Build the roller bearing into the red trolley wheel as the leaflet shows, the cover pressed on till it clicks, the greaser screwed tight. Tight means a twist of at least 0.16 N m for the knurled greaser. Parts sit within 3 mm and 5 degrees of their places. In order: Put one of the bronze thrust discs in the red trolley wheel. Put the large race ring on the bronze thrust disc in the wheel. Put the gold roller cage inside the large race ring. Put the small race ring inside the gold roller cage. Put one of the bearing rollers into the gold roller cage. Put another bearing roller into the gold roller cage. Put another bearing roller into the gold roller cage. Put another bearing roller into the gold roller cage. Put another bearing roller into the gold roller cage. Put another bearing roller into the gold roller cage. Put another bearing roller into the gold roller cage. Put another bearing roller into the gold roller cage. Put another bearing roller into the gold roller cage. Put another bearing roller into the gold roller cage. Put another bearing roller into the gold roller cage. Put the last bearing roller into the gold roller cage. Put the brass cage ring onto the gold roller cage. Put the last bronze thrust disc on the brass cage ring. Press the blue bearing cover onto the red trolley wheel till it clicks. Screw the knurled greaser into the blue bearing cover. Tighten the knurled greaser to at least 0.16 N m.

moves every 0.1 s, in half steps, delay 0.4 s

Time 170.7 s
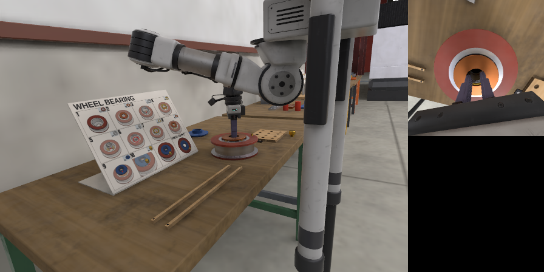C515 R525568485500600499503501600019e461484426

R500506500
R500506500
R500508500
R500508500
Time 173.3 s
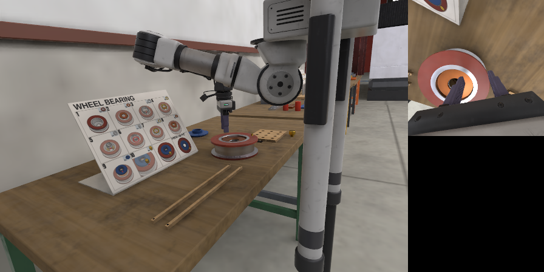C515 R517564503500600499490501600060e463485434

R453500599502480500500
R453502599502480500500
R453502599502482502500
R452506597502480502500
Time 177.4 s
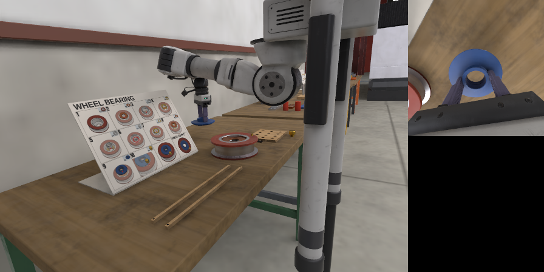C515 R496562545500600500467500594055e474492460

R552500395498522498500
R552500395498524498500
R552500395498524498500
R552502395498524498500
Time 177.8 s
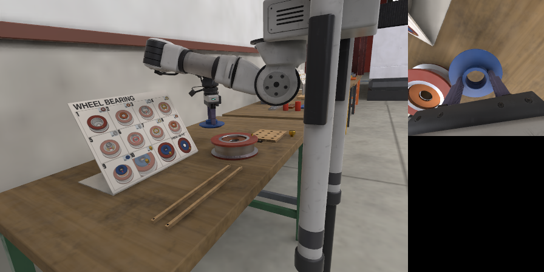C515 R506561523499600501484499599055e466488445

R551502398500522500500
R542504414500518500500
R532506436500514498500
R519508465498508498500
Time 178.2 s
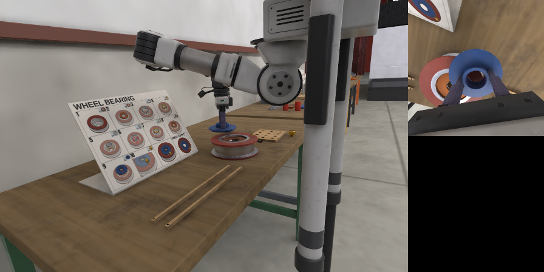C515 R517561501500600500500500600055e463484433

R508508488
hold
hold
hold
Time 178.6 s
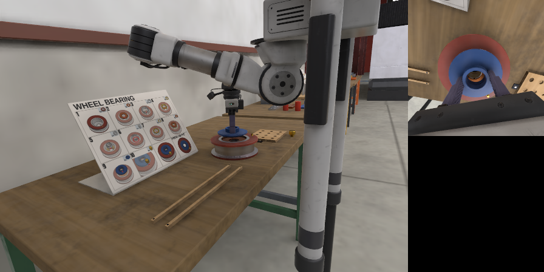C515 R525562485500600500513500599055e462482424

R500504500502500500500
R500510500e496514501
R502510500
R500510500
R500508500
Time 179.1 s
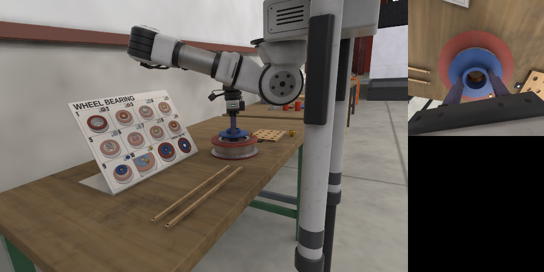C515 R525563485500600500513500599055e462482424

R500506500
R500506500
R500506500
R500506500
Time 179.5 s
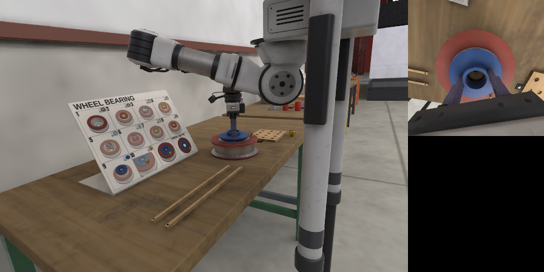C515 R525566485500600501513499599055e461484425

R500510500
R500512500
R500514500
R500516500
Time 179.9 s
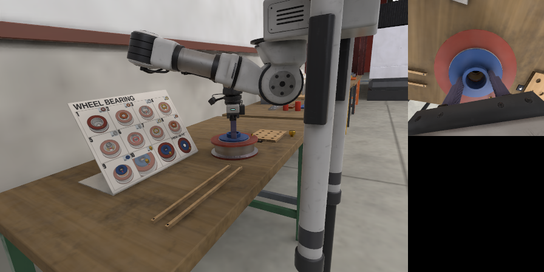C515 R525567485500600501513499599055e461485425

hold
hold
R500504500
R500496500
R500494500
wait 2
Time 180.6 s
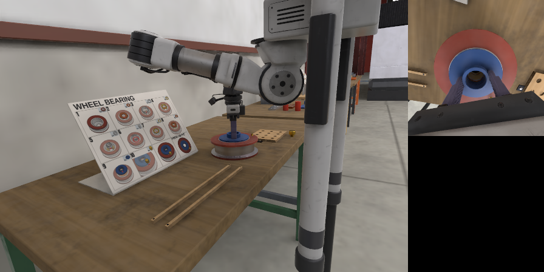C515 R525567485500600501513499599055e461485425

R500498500
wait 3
R500500500500500500515
R500500500500500500513
hold
hold
R500492498
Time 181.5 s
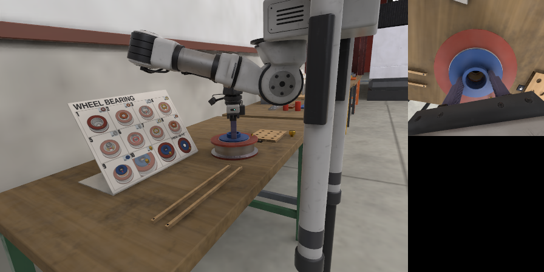C515 R525567485500600501513499599055e461485425

R500472498
R514462507500502500474
R544478528
R575496546500504500500
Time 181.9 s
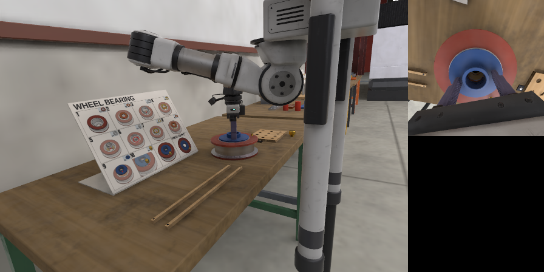C515 R525567485500600501513499599068e461485425

R593504555500506500500
R599504557500506500500
R601504557500506498500
R602504559502508498500
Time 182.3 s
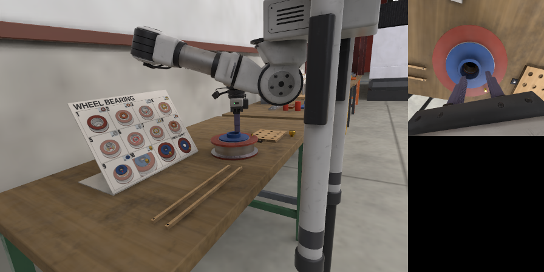C515 R531562488500600501514499599042e463482429

R602504559502508500500
R602502559502506500500e578516594
R600504559500506500500
R600506559500506500500
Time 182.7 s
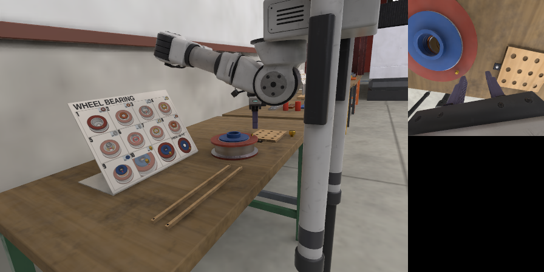C515 R552563500500600500519500598042e473482454

R600508559502506500500
R599514557502506498500
R595522556502508498500
R582532551502506500500
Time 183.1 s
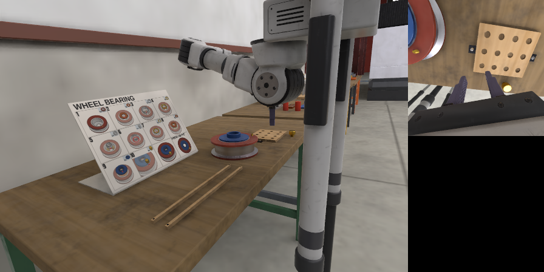C515 R573564513500600500524500597042e490485475

R558540535502504500500
R533536520502504500500
R512522508
hold
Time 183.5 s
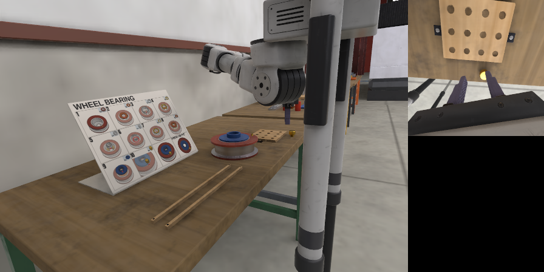C515 R594568524500600500529500596042e509489489

R498500500
hold
hold
R494508493
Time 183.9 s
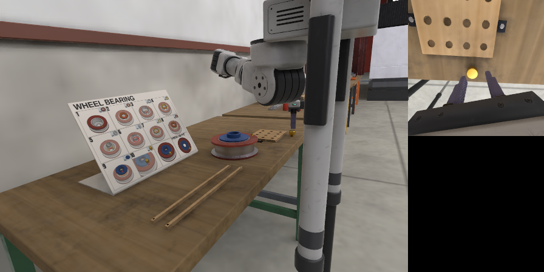C515 R600574528500600500531500595042e519494494

R491518487
R492528489
R495530497
R498526500
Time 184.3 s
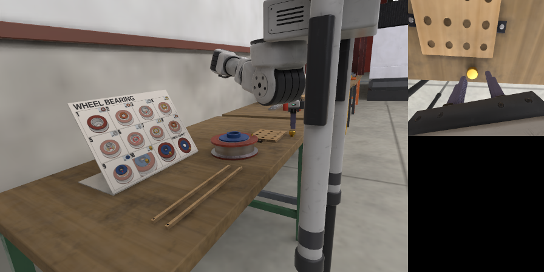C515 R600574528500600501531499595042e518494494

R500516500
hold
hold
R500500500498500500460
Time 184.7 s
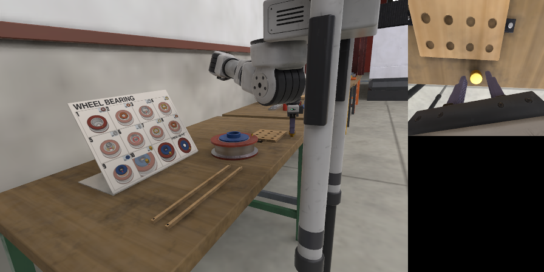C515 R598579526500600501530500595042e517496494

R500500500498500500460
R500500500500500500460
hold
hold
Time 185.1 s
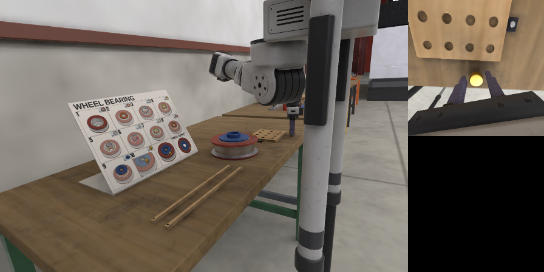C515 R598581526500600500530500595042e517497494

hold
hold
R500500500500500500468
hold
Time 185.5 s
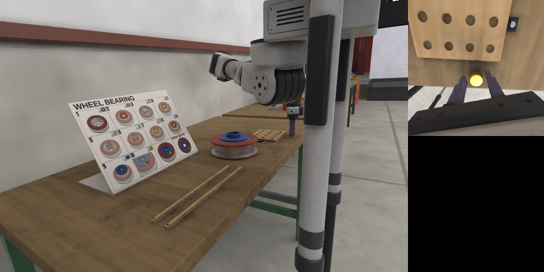C515 R598581526500600500530500595042e517498494

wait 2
R500490500
R500478500
R497452496
R490432492
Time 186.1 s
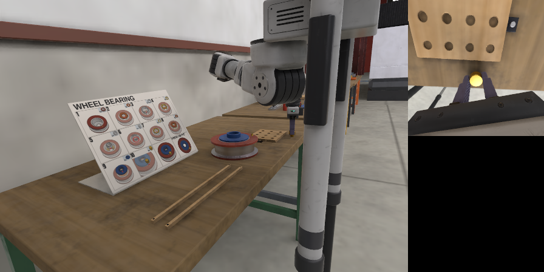C515 R598581526500600500530500595026e517498494

R476424482
R462430473
R445444462
R436456454
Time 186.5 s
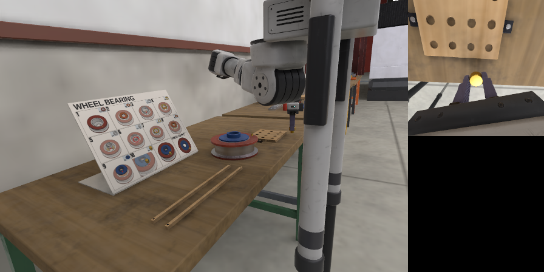C515 R598574526500600500530500595026e516495493

R426468446e425480450
R417480441
R414490440
R414496438
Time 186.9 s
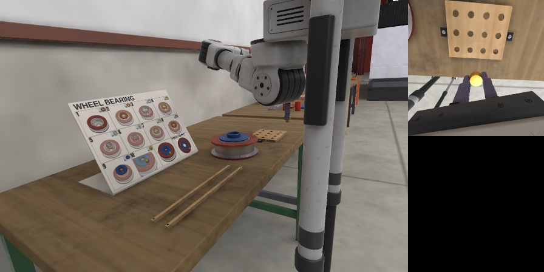C515 R589560520500600501530499595026e508486487

R414500438
R412502438e423520422
R412502440498500500500e420540418
R415502442e429536412
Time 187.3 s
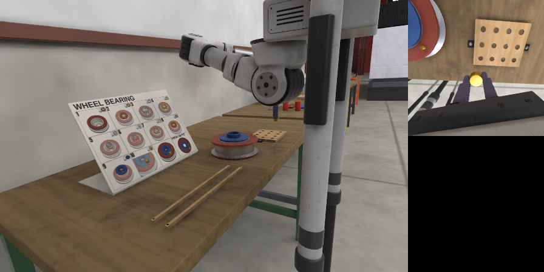C515 R572556507500600501531499595026e491482475

R429502451e449516419
R448502464498500502500e467506439
R474504481
R491508494
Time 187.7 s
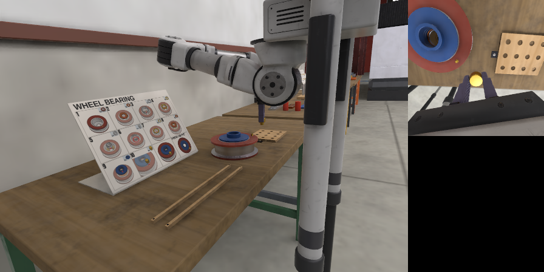C515 R553556495501600501530499595026e474485457

hold
hold
hold
R500502500
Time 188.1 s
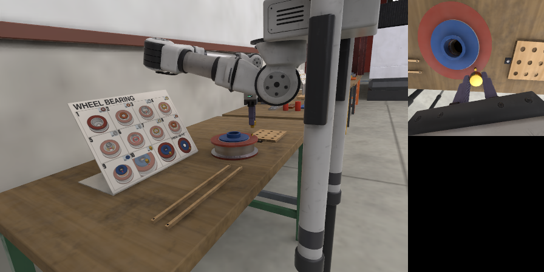C515 R544556488500600500530500595026e466487444

R498506500
R498508500498500498500
R498510500
R500510500500500500500
R500510500
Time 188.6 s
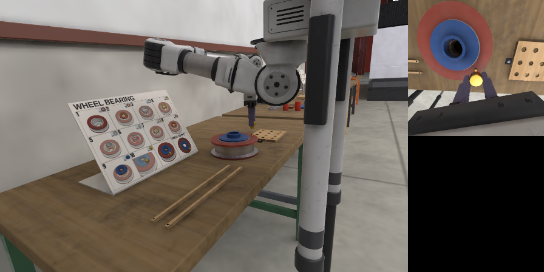C515 R544557488500600500530500595026e466487444

R500508500
R500508500
R500510500
R500510500
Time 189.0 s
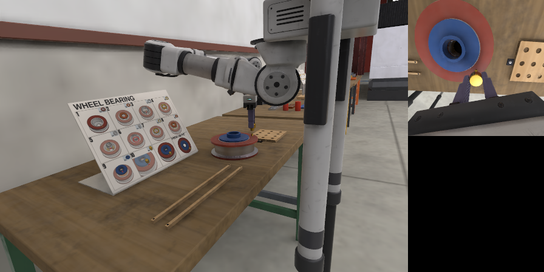C515 R544559488500600499531501595026e466489444

R500510500
R500510500
R500510500
R500510500
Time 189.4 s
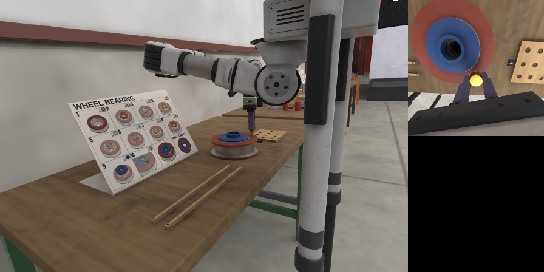C515 R544562488500600499531501595026e466489445

R500508500
R500506500
R500500500
hold
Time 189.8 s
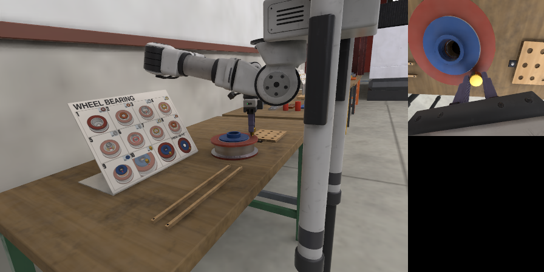C515 R544564488500600499530500595026e466490445

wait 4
R502500500500544500500
R502500500500588500500
R502500500500606500500
R502500498500606500500
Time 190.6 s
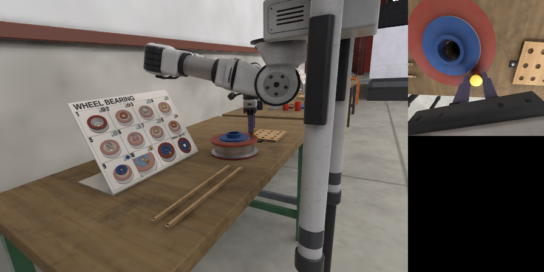C515 R544564488500600500530500595026e466490445

R500500498500606500500e496526501
R500500498498608500500
R500500498498608502500
R500500498500608502500
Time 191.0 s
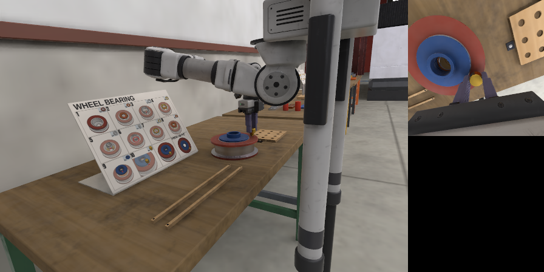C515 R544564488500600500579500562026e465493445

R500500498500608502500e499524504
R500500498500608502500
R500500498500606502500
R498500498500606502500
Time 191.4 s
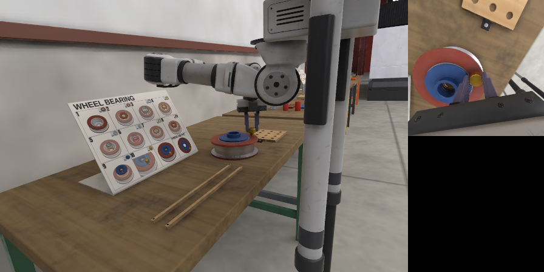C515 R544564488501600500599499488026e464497446

R498498498500608502500
R498498498500608502500
R498498498500608502500e498520502
R498498500500606502500
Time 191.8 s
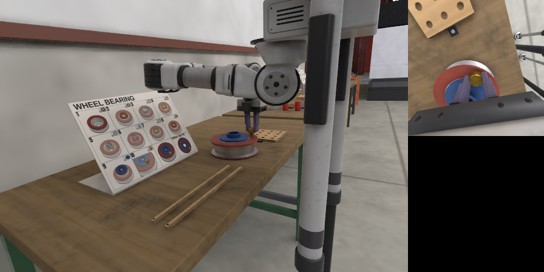C515 R544564488501600499562499422026e464502446

R498498500502606502500
R498498500502608502500
R498498500502608502500
R498498500502606502500
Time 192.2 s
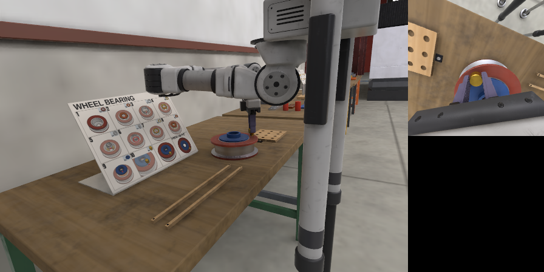C515 R544564488501600499489499401026e464505447

R498498502502606502500
R498498502502608500500e502516502
R498498502502608500500
R498498502502608500500
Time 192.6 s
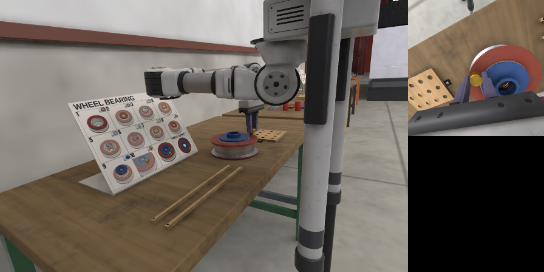C515 R544564488501600499422500437026e464508447

R500498502502606500500e500514500
R500498502502600500500
R500498502500564500500
R500498502500524500500
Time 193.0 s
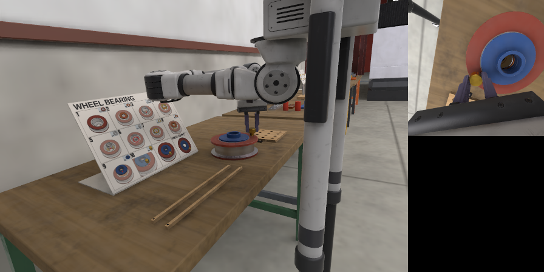C515 R544564488500600499401500511026e464510447

R500498502502504500500
hold
hold
R500498502502500500514
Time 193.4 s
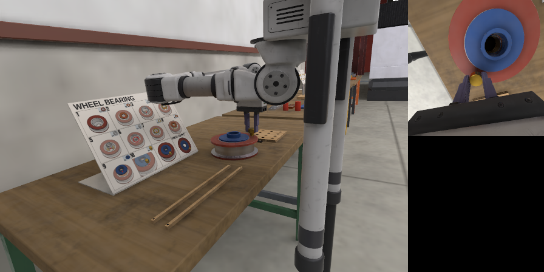C515 R544564488500600499422501563026e464512447

R500498502502500500511
hold
R500500500500498500500
R500500500500492500500
R500500500500454500500
R502500500500412500500
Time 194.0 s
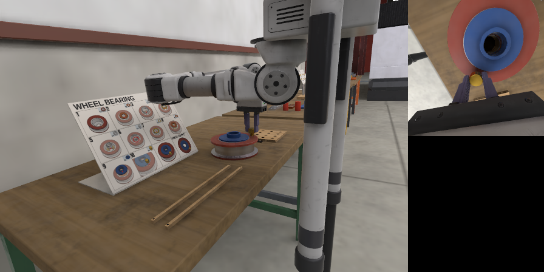C515 R544564488500600499423501564035e464512447

R502500500500390500500
R500500500500388500500
R500500500500388498500e497494495
R500500498500386498500
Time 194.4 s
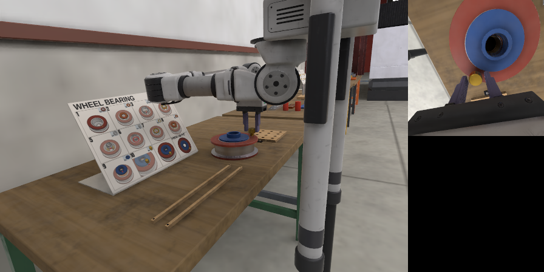C515 R544564488500600499415500553037e464512447

R500500498500386500500
R500498500500386500500e502488502
R500500500500386500500
R500502500500386500500
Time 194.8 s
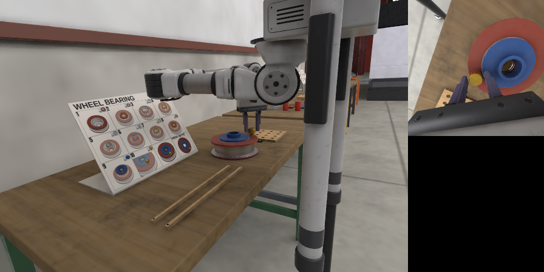C515 R544564488500600499403500475037e464509447

R500502500500388500500
R500498500502392500500
R498498500502418500500
R500500500500446498500
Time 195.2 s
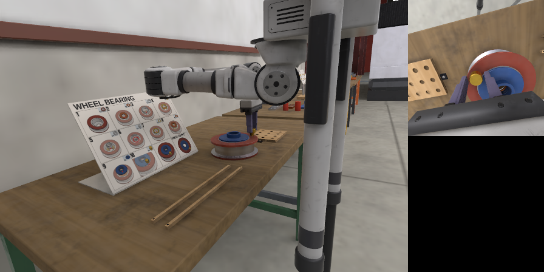C515 R544564488500600499453499412037e464507447

R500500500500460498500
R500500500500462500500
R500500500500462500500
R500500500500462500500
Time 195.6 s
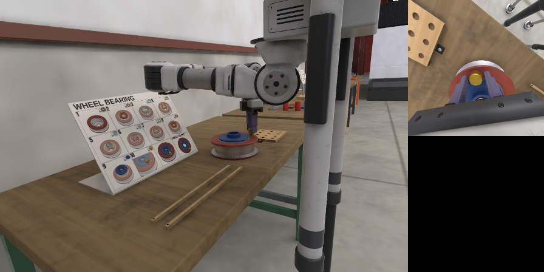C515 R544564488500600500525500403037e464503447

R500500500500464500500
R500500500500464500500e500500500
R500500500500464500500
R500500500500462500500
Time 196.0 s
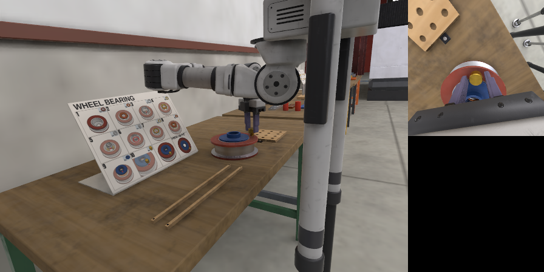C515 R544564488500600499552499414037e464502446

R500500500500462500500
R500500500500464500500
R500500500500464500500
R500500500500462500500
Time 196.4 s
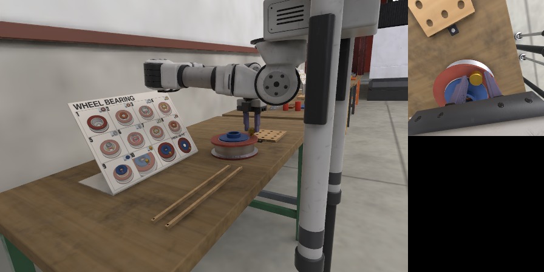C515 R544564488500600499573499431037e464501446

R500500500500462500500
R500500500500464500500
R500500500500464500500
R500500500500462500500
